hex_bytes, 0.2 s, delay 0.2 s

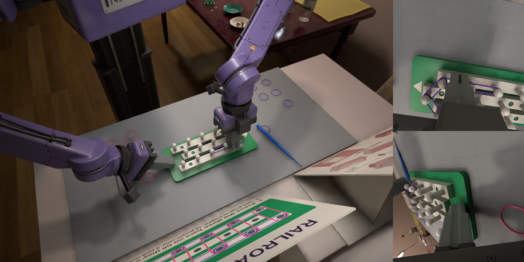R -82 580 343, 71 62 33, -56 78 -27, 0. L 92 554 387, 5 99 -13, -90 -1 -43, 2. Base. Camera 612, -1 79 61, 100 1 0

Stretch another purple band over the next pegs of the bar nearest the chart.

800800800800800800FF486A832800800800800F73800800800
